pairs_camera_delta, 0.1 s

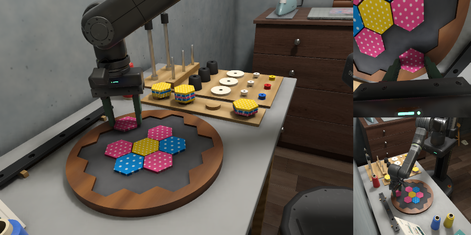R -124 5 604, 7 86 51, -100 7 1, 54. Camera 334, -7 -86 -51

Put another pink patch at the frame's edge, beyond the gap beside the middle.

position x=+0 y=+0 z=+0 grip=+15
